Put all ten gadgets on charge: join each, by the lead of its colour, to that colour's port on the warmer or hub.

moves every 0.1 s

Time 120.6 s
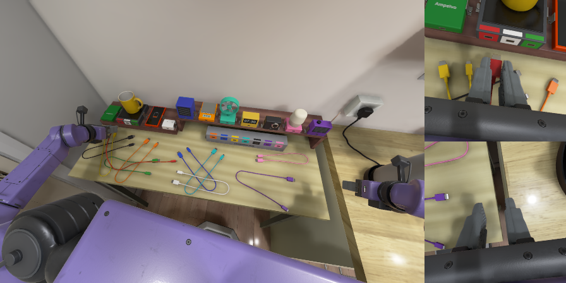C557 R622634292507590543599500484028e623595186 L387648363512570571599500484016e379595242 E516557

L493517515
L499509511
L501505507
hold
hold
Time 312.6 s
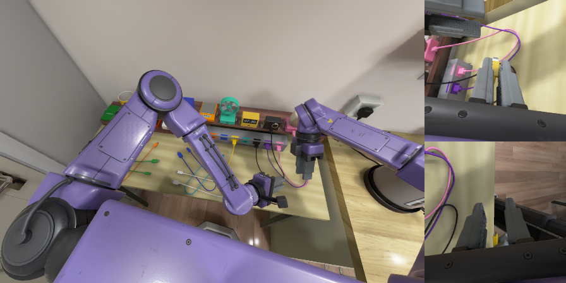C557 R584632300512579440508439421028e622572264 L565637297580545539494571430011e472561320 E516557

hold
hold
hold
hold
R504500499502493499500
R509500499505486498500
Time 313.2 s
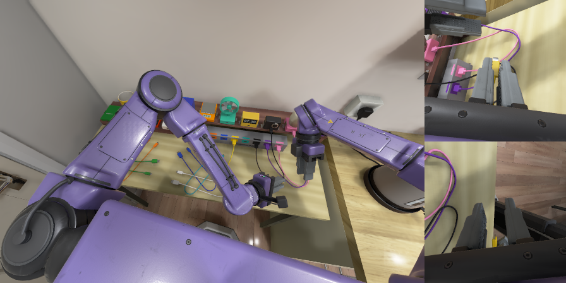C557 R585632300515580442511440421028e622571264 L565637297580545539494571430011e472561320 E516557

R514500498507480498500
R515500498508478498500
R515500497509477499500
R515500498509477499500
R515500498509477499500
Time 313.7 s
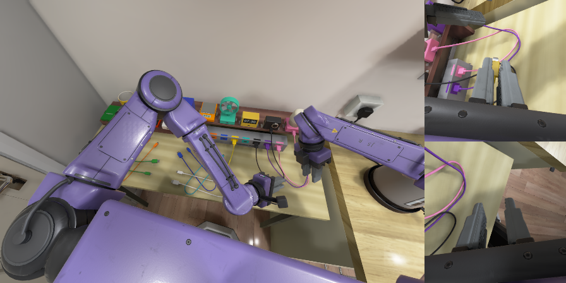C557 R591633299532585459535449421028e625567260 L565637297580545539494571430011e472561320 E516557

R515500498509478500500
R515500497509478500500
R515500497509478501500
R515500496509477501500
R515501496509477501500
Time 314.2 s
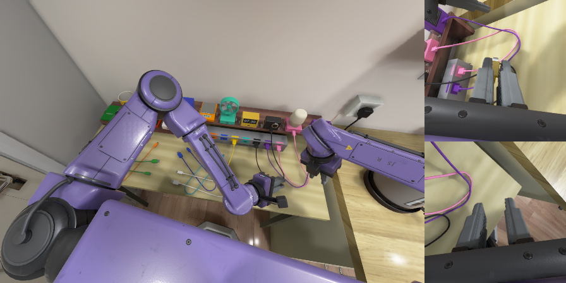C557 R597633298541590482560459431028e631565250 L565637297580545539494571430011e472561320 E516557

R515500496509478502500
R515500496509478503500 L500500501500499500500
R516500496509478503500 L497499506497495500500
R516500496509478504500 L495499511494489500500
R517500495509478504500 L492498516491484500500
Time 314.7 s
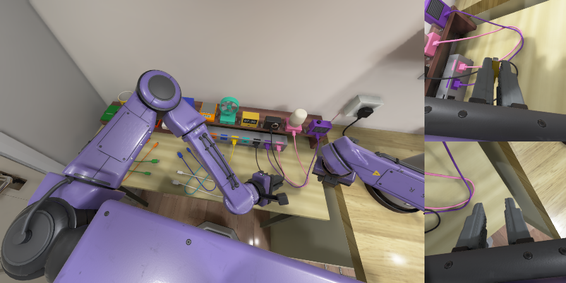C557 R603633296538592507580470448028e636566233 L564637299577547542498569427011e471561320 E516557

R517500495509479505500 L490498519489481500500
R519500494510479506500 L488498521488480499500
R521500493511480508500 L487498521488480498500
R525500492511481509500 L486498521488480497500
R527500491512483510500 L486497519488480497500
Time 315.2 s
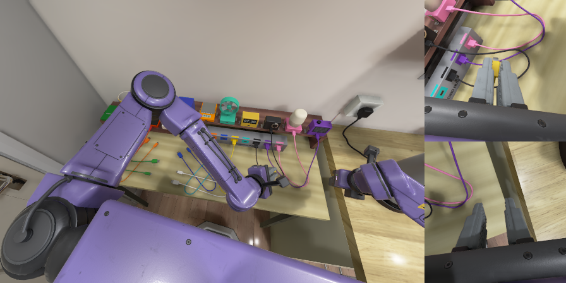C557 R612633294523593529595485471028e636571206 L559636307565554554521555419011e468563322 E516557

R526500492511486510500 L485497519487480496500
R523500493510488509500e480508452 L485497518487481495500
R517500495508492507500e484505467 L484498518487481494500
R513500496506494505500e488502478 L484498518488481494500
R508500498 L483498518488480493500
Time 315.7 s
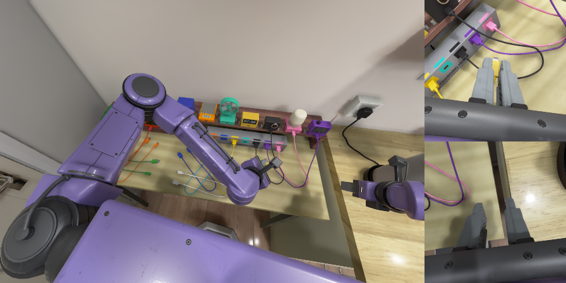C557 R620634291508590542599499484028e629575186 L553636314554560560547538420011e461565324 E516557

L484498518489480493500
L485498520490480493500
L486498521491480492500
L487498523492479492500
L488498523493479492500
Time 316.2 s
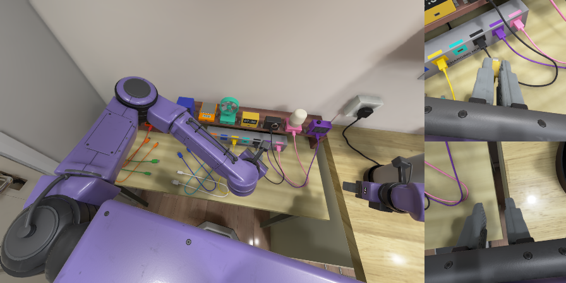C557 R621633291507590543599500484028e628575185 L547635323542563565572521433011e456568325 E516557

L489498524494478492500
L489499525494478492500
L490499527495478492500
L491499527496478493500
L491500529497478493500
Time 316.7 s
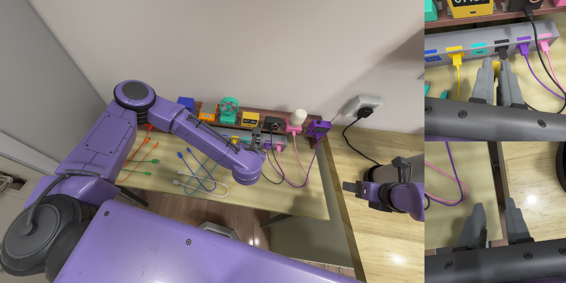C557 R621633291507590543599499484028e628575185 L542634333528564571590508458011e454571325 E516557

L493500530497478493500
L495501532498480494500
L498502531499483496500
L500503527500488498500
L501502522500492499500
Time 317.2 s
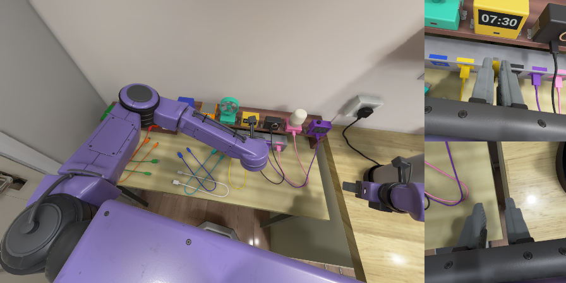C557 R621633291507590543599499484028e628575185 L541635345514564575598501481011e456573325 E516557

L501502514
L501501508500497500500
hold
hold
L500500501
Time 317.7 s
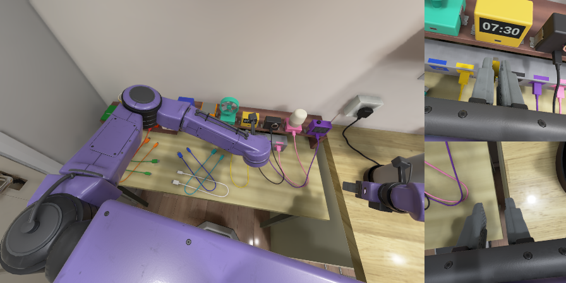C557 R621633291507590543599499484028e628575185 L541635348511564576599501485011e457574324 E516557

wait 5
L499500500
hold
hold
hold
L500500504
L501500508
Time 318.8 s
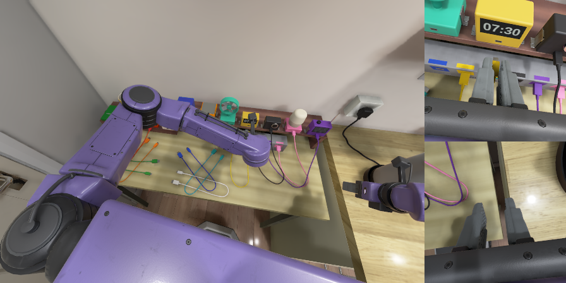C557 R621633291507590543599499484028e628575185 L541635349511564576599501485011e457574324 E516557

L502500512
R500500500 L502500513500500499500
L502500513
L502500511
L501500509
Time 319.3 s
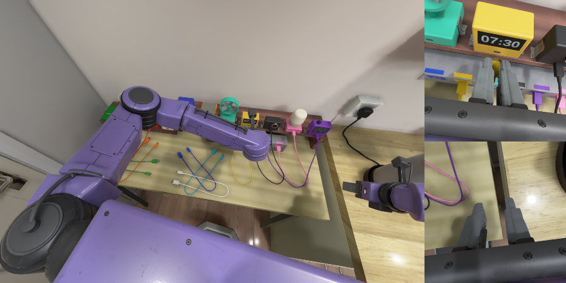C557 R621633291507590543599499484028e628575185 L542636354512564576599500485011e456575324 E516557

L501500507
L501500506
L501500506
L502499510501500500500
L502499514502500500500
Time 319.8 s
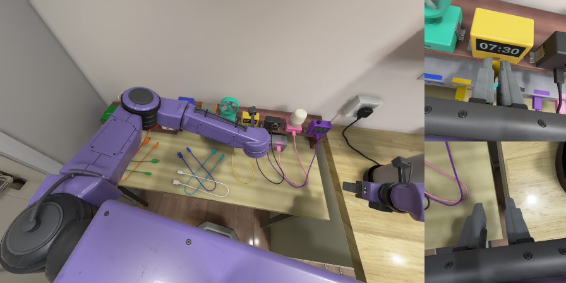C557 R621633291507590543599499484028e628575185 L542636356512565575599500485011e456576325 E516557

L503500518
L503500520503500499500
L502500518505500499500
L503500519508500498500
hold
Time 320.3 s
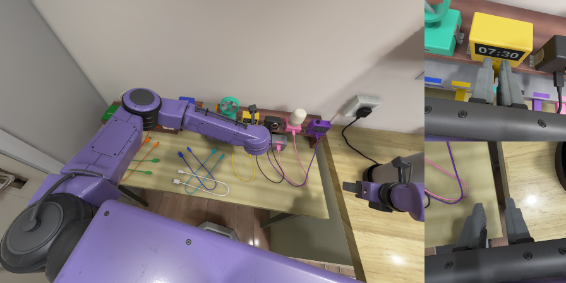C556 R621633292507590544599499484028e629575187 L543636359512564576599500484011e457576326 E516557

hold
hold
hold
L501500509500500499500
L499499502497500500500
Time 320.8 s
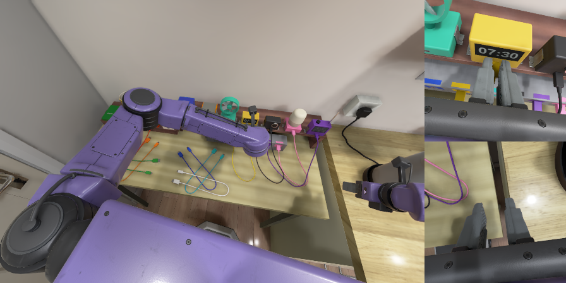C556 R621633292507590544599499484028e628575186 L543635359512563577599500484011e457576326 E516557

L499499500497500500500
L499499500498500500517
hold
hold
hold
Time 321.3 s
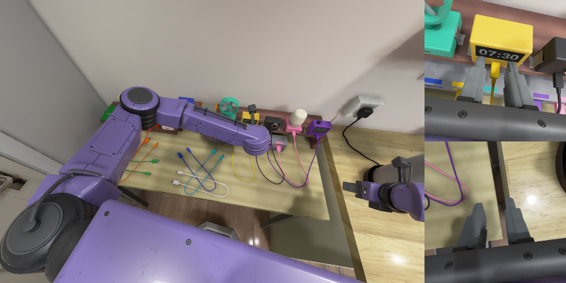C557 R621633291507590543599499484028e628575185 L542635357512565575599500484028e456575325 E516557

L500499499
L499493496
L498486489500501500500
L496482476500504500500
L493482462500509500500
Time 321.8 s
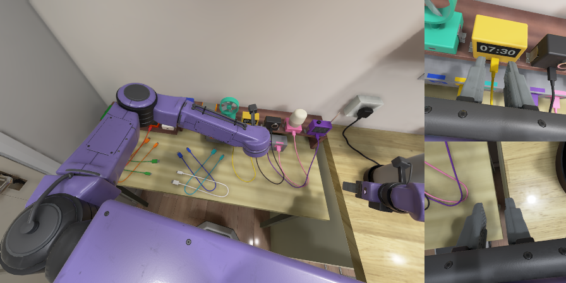C557 R621634291507590543599500484028e628575185 L542631353514565575598500482028e455573325 E516557

L487488452498514501500
L479494450495518502500
L469502460491519504500
L460507474488519505500
L453511487485518507500
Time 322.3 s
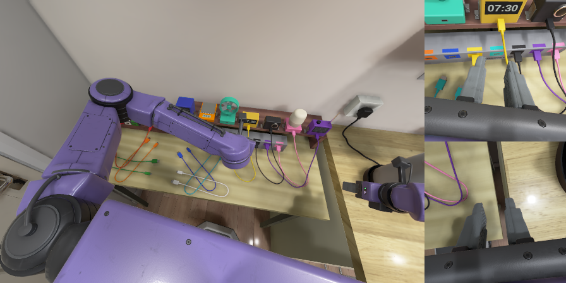C557 R621633291507590543599500484028e628575185 L531630337528572563591501459028e440570325 E516557

L450513495484517508500
L447513499484517509500
L444514501485517509500
L440515501487518508500
L436516502490519507500
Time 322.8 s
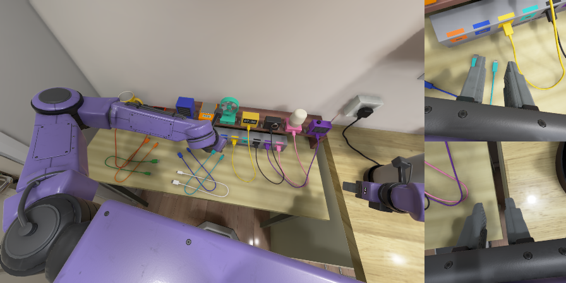C557 R621633291507590543599500484028e628575185 L509636336531586539578500437028e412570317 E516557

L434516501494519505500
L433515501497519503500
L433515500499520502500
L433515500499520501500
L433515500501520499500
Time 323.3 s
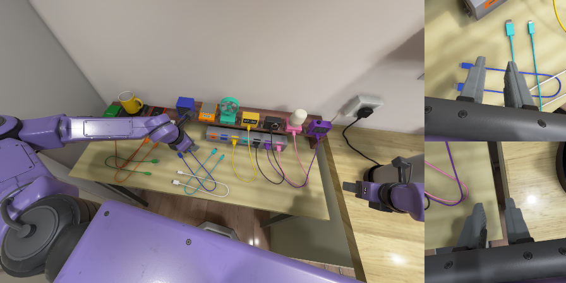C557 R621633291507590543599500484028e628575185 L482642336537589526558500418028e387571296 E516557

L434514499502519496500
L435514496504519493500
L436513493505519490500
L438512491505518487500e483501435
L440511490506517485500
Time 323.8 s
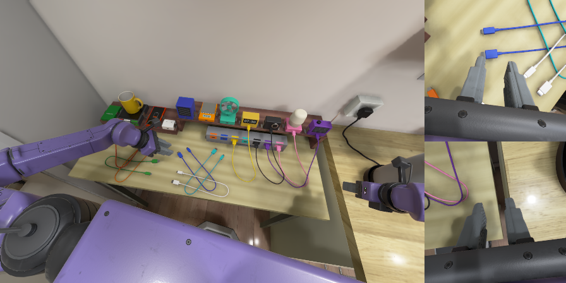C557 R621633291507590543599500484028e628575185 L455647334554582519534499406028e375573267 E516557

L443511490506516483500
L446511490505516483500
L453510491504515484500
L462510492503513486520
L474511495503509490500
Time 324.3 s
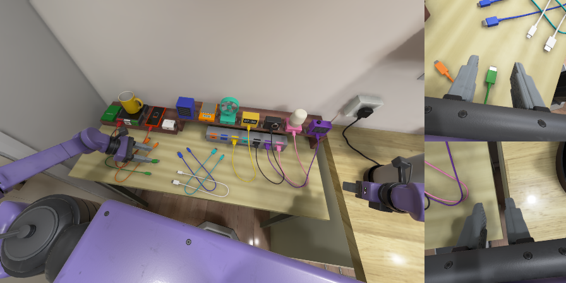C557 R621633291507590543599499484028e628575185 L435652330573567511515499401048e373575253 E516557

L485511497502506494500
L494510499
L498507499500502499500
hold
hold
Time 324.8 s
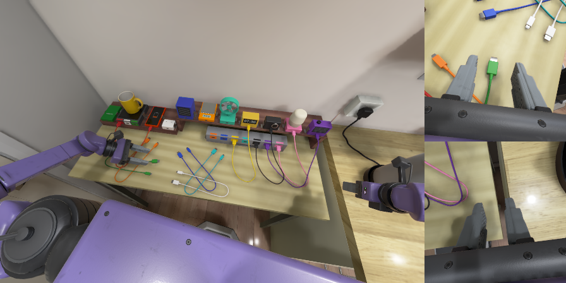C557 R621633291507590543599499484028e628575185 L433655329576564508511500401048e373576255 E516557

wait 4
L501500500
hold
hold
hold
L503504500500501500493
L506509500500502500500
L509514501
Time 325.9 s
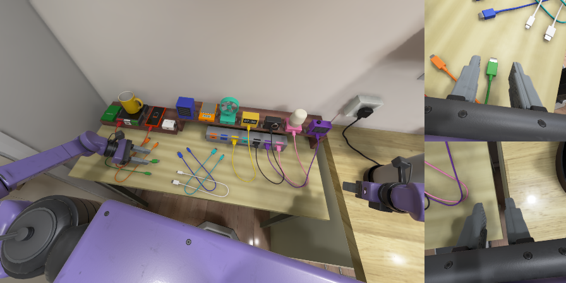C557 R621633291507590543599499484028e628575185 L434656329576564507510500400041e373576256 E516557

L509518501500502501500
L506519501
L503517500
L501513500
L500510500
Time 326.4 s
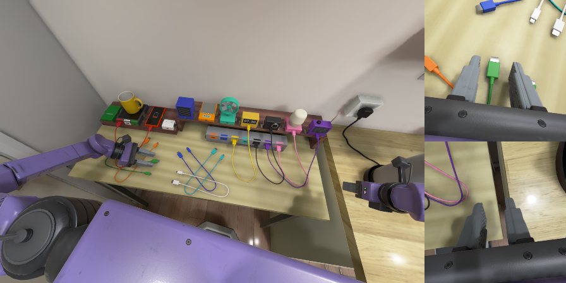C557 R621633291507590543599499484028e628575185 L436663329576565506508500400041e374576262 E516557

L501506500
L501504500
hold
L500501500
hold
L500500500500500500460
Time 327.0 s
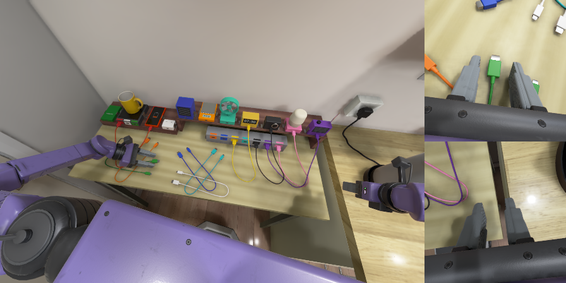C557 R621633291507590543599499484028e628575185 L436665329576565506508500400041e374576264 E516557

hold
hold
hold
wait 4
L500492500
L499481500500499499500
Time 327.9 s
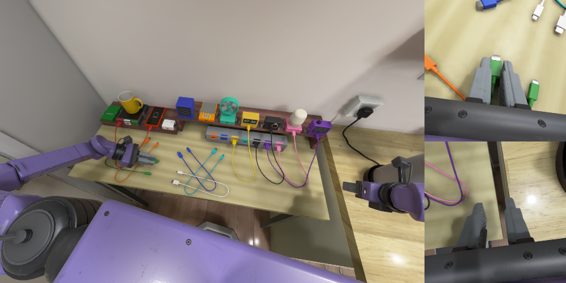C557 R621633291507590543599499484028e628575185 L436664329576565506508500400016e374576263 E516557

L498467502500495499500
L497455505500490498500e497497464
L496446507501484497500e499497456
L495442509501480496500e501496454
L494440510501478496500e503495453
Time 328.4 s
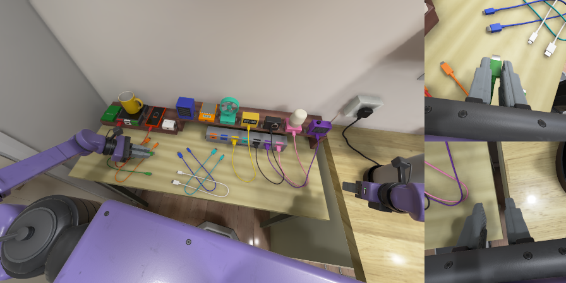C557 R621634291507590543599499484028e628575185 L435647331576563518523500403016e373576249 E516557

L494441511501477496500e505496455
L494440511502476496500e507493458
L494440512502476496500
L493438512503476496500
L492436513503476496500
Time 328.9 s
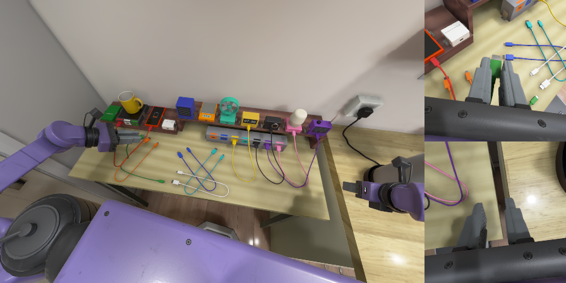C557 R621633291507590543599499484028e628575185 L432622336568559544554500416016e376573232 E516557

L492434514503477496500e508491477
L491433515503478496500e506488483
Re500499500 L491432516503478497500e504485488
L490432517503478497500e503484492
L490432517503479497500e502481499
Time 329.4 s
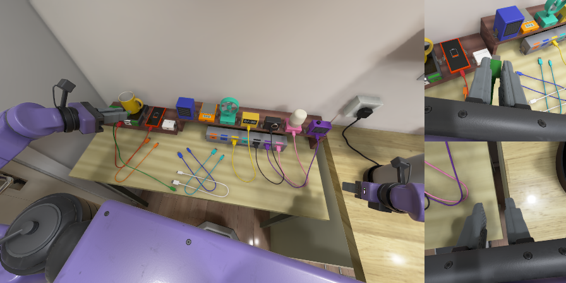C557 R621634291507590543599499484028e628575185 L428596342553554565578500437016e379568224 E516557

L490432516504479497500e501481501
L490431516504479497500e500479504
L490430517504479498500e499475510
L490431517504479498500e498475514
L491433517504480498500e496480521
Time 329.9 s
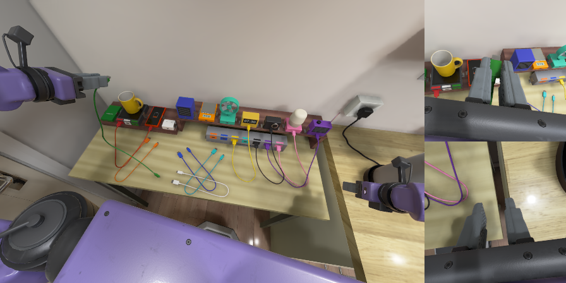C557 R621633291507590543599499484028e628575185 L424567348533550580593500462016e379558227 E516557

L492440514504482498500e493492525
L493449512503485499500e491500530
L494462509503488499500e492504528
L495474506502491499500e494505523
L497484504e496505516
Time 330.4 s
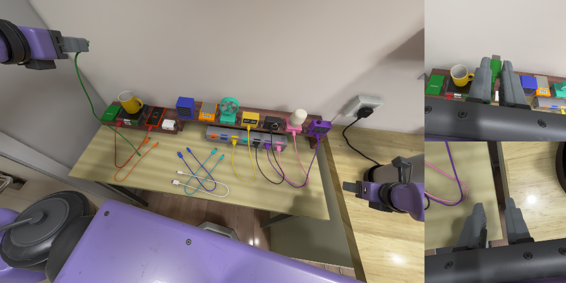C557 R621633291507590543599499484028e628575185 L421548353516546587598500482016e376557237 E516557

L498491502e497506512
L500495501500499500500e498503507
hold
L500500500
hold
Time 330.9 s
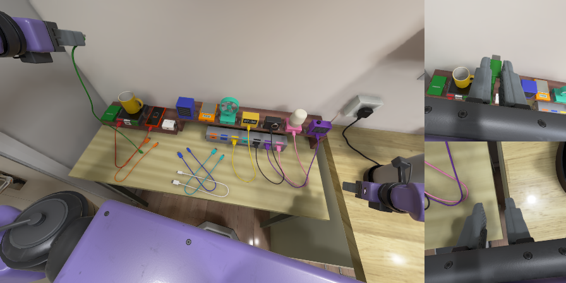C557 R621634291507590543599499484028e628575185 L421546353514546588599500484016e375558240 E516557

hold
hold
hold
hold
hold
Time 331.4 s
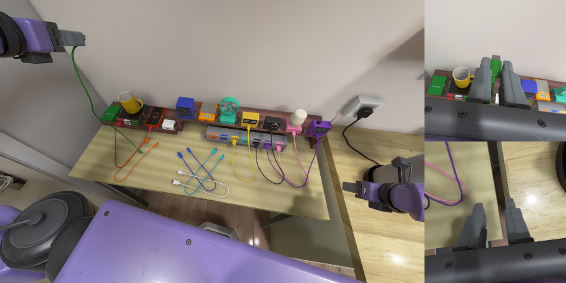C557 R621634291507590543599499484028e628575185 L421546353514546588599500484016e375558240 E516557

hold
hold
hold
hold
hold
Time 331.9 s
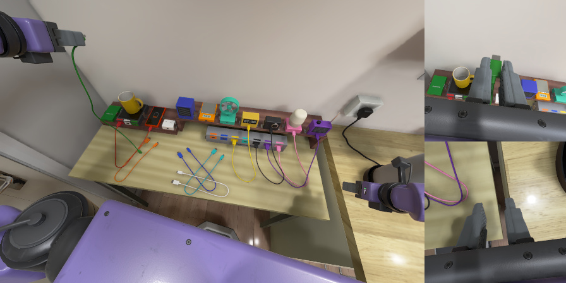C557 R621634291507590543599499484028e628575185 L421546353514546588599500484016e375558240 E516557

hold
hold
L509501499499500501500e498503508
L519502497498500501500e497506520
L535503495497500501500e495511537
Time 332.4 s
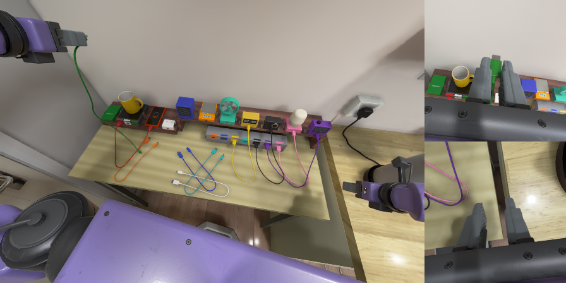C557 R621633291507590543599499484028e628575185 L423546353514546588599500484016e375559243 E516557

L547505493495500501500e496513554
L558508491493500501500e500514571
L561515489491500501500e507512579
L546531488487500502500e508509558
L525549488484500503500e505507528
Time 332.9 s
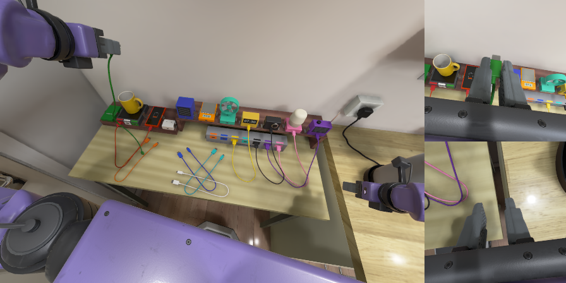C557 R621633291507590543599499484028e628575185 L444551350513555582599500484016e375564268 E516557

L499561489482500503500e498509494
L480566491482500503500
L469566493484500502500
L466567496486500502500
L466566499490500501500
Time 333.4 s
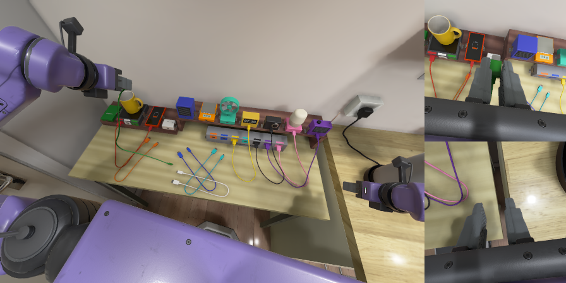C557 R621633291507590543599499484028e628575185 L438576347511573567599500484016e374567259 E516557

L467565501493500501500
L468564503495500501500
L467564503e502500468
L467564505e502499473
L467565506e502499479
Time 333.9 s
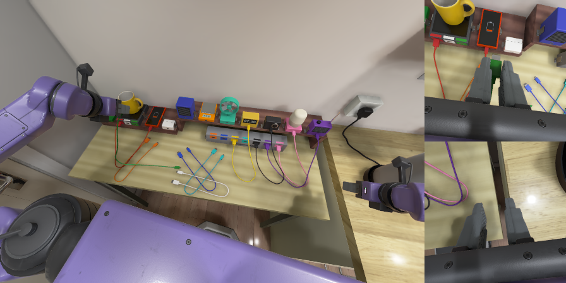C557 R621633291507590543599500484028e628575185 L425603348510578562599500484016e374569244 E516557

L468564509501500500500e501499486
L469563511504500500500
L469562515507499499500
L470561517510499498500
L471561520511500498500
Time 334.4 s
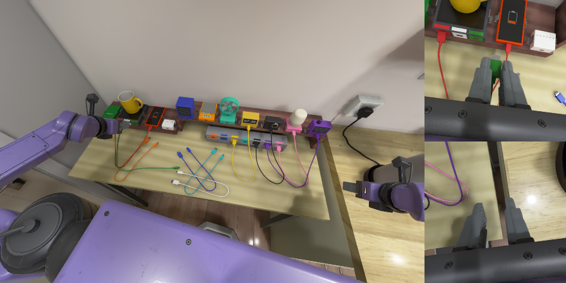C557 R621633291507590543599500484028e628575185 L412629353510574566599500485016e374570241 E516557

L473560521511500498500
L479553520510500499500
L485544519508500499500
L492531517
L497521515
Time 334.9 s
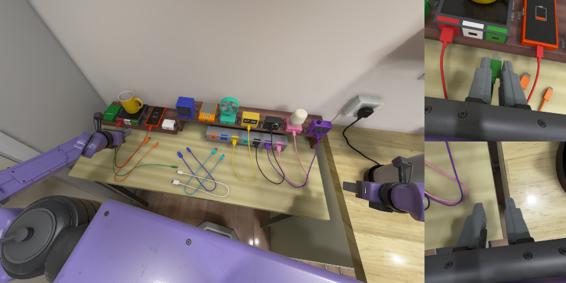C557 R621633291507590543599499484028e628575185 L404650360512565575599500485016e374577247 E516557

L500512511
L501506507
hold
hold
L500500500
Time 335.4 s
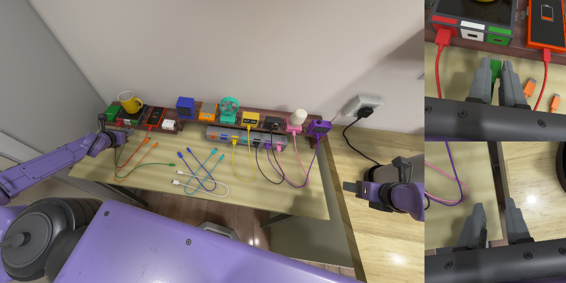C557 R621633291507590543599499484028e628575185 L404653363512565575599500485016e374579251 E516557

hold
hold
hold
hold
hold
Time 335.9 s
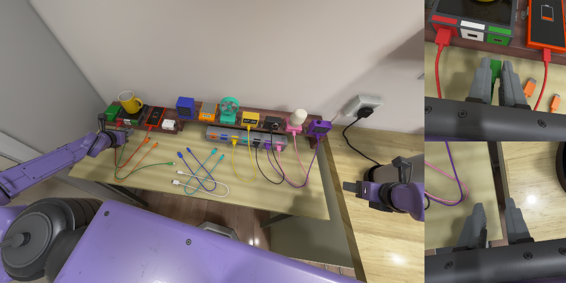C557 R621633291507590543599499484028e628575185 L404653363512565575599500485016e374579251 E516557

hold
hold
hold
hold
hold
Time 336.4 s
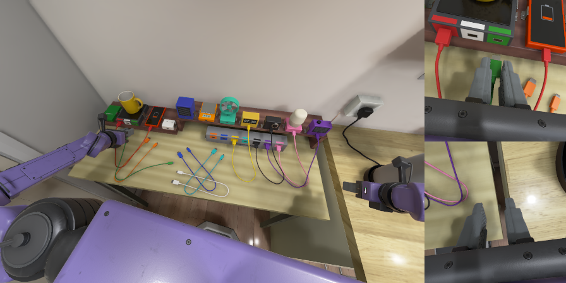C557 R621633291507590543599499484028e628575185 L404653363512565575599500485016e374579251 E516557

hold
hold
hold
L500500504
L501500508
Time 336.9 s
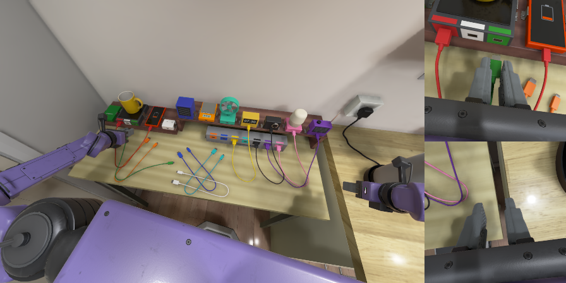C557 R621633291507590543599499484028e628575185 L404653364512565575599500485016e374579251 E516557

L502500511
L502500512
L501500511
L501499510
L501500508
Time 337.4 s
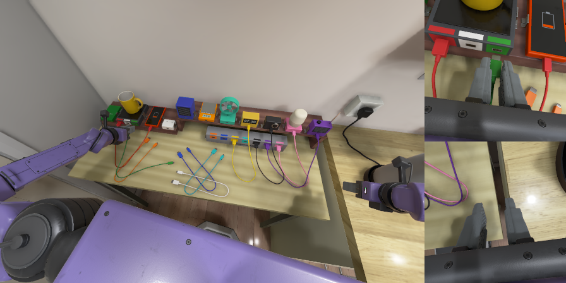C557 R621633291507590543599499484028e628575185 L404653368512565575599500485016e374579256 E516557

L501500507
L501500506501500500500
L501500507
L502500509502500500500
L502500512
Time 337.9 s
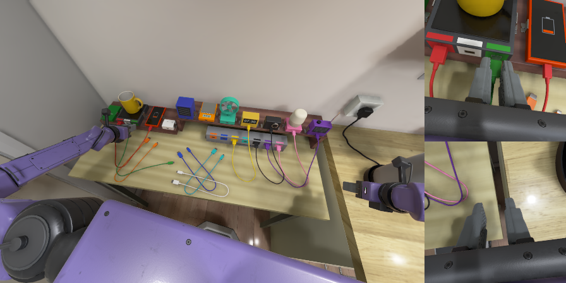C557 R621633291507590543599499484028e628575185 L405653371512564576599500485016e374579259 E516557

L502500515
L502500517
L502500517504500500500
L502500515506500499500
L501500513
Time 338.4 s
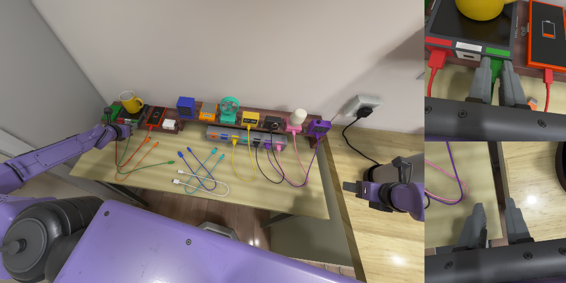C556 R621633292507590544599500484028e628575187 L405654374511563577599500485016e374580263 E516557

R500501503 L502500513
hold
R501502504 L502500514503501500500
hold
hold
